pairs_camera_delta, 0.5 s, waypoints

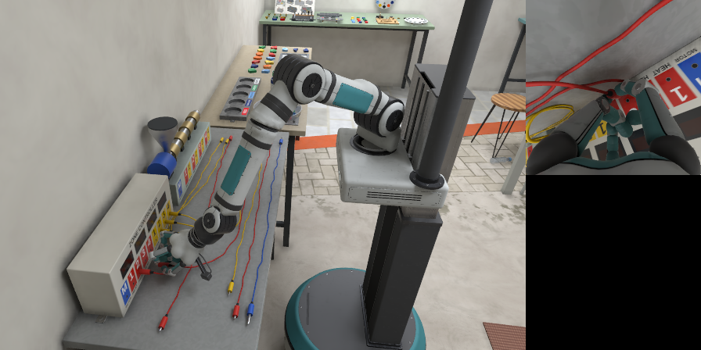R -281 258 1117, -67 56 48, -73 -62 -30, 38, tips 0 28 100, 14 -2 144, 16 22 108, -17 21 107, -11 -1 143. Base. Camera 872, 0 -83 -56

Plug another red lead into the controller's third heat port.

position x=-25 y=-12 z=-5 rotation rx=+0.2 ry=-0.3 rz=+0.5 grip=+1 thumb thumb_x=+0 thumb_y=+0 thumb_z=+0 index index_x=-18 index_y=+2 index_z=-11 middle middle_x=+0 middle_y=+0 middle_z=+0 ring ring_x=+0 ring_y=+1 ring_z=+0 little little_x=+17 little_y=+0 little_z=-10 | base forward=+0 left=+0 turn_left=+0.0
